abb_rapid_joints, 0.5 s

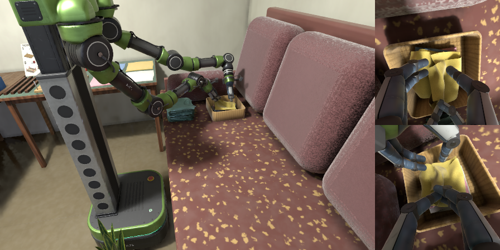R joints -41 30 68 5 -39 130, 660 221 804, 62 -1 -79, -21 -97 -15, 0, tips 0 0 143, 12 1 146, -12 9 146. L joints 8 52 36 46 -98 68, 745 213 796, 12 -15 -98, -25 -96 12, 34, tips 0 25 145, 12 -25 146, -12 -25 146. Torso joints 519. Base. Camera 322 -1043 1454, 9 83 -55, 99 -14 -5
T_ROB_R: MoveAbsJ [-41.5,30.2,68.5,5.1,-38.8,130.2], vmax, fine, tool0;
T_ROB_R: g_MoveTo 0.0;
T_ROB_R: Set_thumb [0.0,0.3,142.9];
T_ROB_R: Set_index [11.5,0.7,145.7];
T_ROB_R: Set_middle [-11.5,8.6,145.9];
T_ROB_L: MoveAbsJ [8.1,51.7,36.5,46.4,-98.3,67.6], vmax, fine, tool0;
T_ROB_L: g_MoveTo 33.6;
T_ROB_L: Set_thumb [0.0,25.4,145.1];
T_ROB_L: Set_index [11.5,-25.5,146.2];
T_ROB_L: Set_middle [-11.5,-25.0,146.1];
Set_torso [518.6];
Set_base [0.0,0.0,0.0];

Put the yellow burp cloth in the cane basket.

T_ROB_R: Set_thumb [0.0,20.7,129.6];
T_ROB_R: Set_index [11.5,-17.0,135.7];
T_ROB_R: Set_middle [-11.5,-10.3,136.4];
T_ROB_L: MoveAbsJ [6.6,55.1,25.4,43.5,-93.2,62.7], vmax, fine, tool0;
T_ROB_L: g_MoveTo 37.8;
T_ROB_L: Set_thumb [0.0,27.6,145.7];
T_ROB_L: Set_index [11.5,-27.4,146.5];
T_ROB_L: Set_middle [-11.5,-26.6,146.4];
Set_base [0.1,0.0,0.0];
